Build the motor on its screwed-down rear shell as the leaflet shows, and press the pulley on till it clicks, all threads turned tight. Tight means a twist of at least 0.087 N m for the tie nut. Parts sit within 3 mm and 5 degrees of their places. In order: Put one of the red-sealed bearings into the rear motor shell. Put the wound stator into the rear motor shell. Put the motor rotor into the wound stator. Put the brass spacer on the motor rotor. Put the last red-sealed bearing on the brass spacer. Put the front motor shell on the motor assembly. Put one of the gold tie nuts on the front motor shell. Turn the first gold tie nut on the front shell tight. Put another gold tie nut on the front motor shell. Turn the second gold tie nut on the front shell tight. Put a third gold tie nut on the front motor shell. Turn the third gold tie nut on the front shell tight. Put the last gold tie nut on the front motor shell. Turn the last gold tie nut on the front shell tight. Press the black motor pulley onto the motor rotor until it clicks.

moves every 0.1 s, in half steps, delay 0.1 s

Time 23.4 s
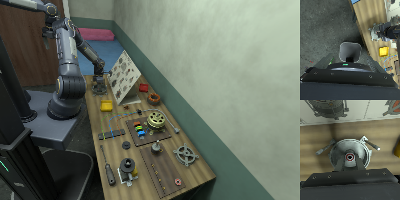C538 R429694507500600500542500409030e396574471 L371616489500600500600500492110e314540438

hold
R501500497
hold
R501492497
R499484498
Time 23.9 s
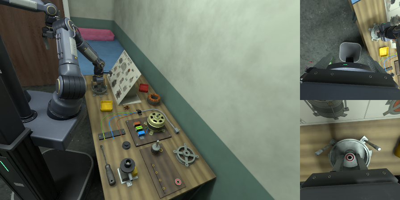C538 R429694507500600500542500409038e396574471 L371616489500600500600500492110e314540438

R499482498
hold
hold
hold
R502498499500500500477
hold
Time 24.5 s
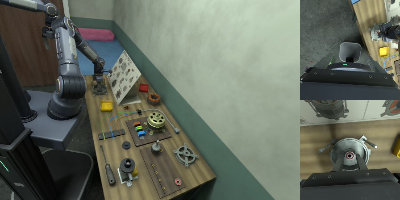C538 R429692507500600500542500409038e395573470 L371616489500600500600500492110e314540438

hold
hold
R499500498
hold
R499502498
